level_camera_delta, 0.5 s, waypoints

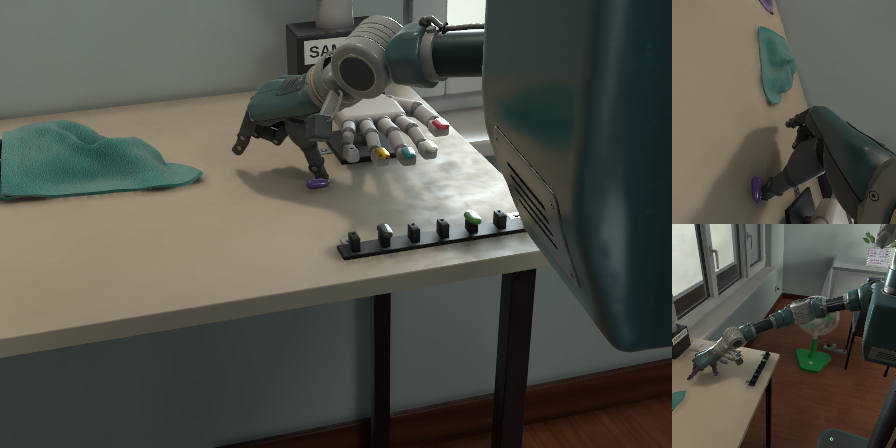R -82 509 1166, -7 92 39, -92 -21 33, 70, tips 15 -12 123, 16 102 125, 7 43 74, -9 40 67, -21 39 60. Base. Camera 534, -1 46 89, 100 2 0

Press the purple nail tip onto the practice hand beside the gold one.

R500500485500500500499t500500500i499503499m500500500r500500500l500500500 B500500500
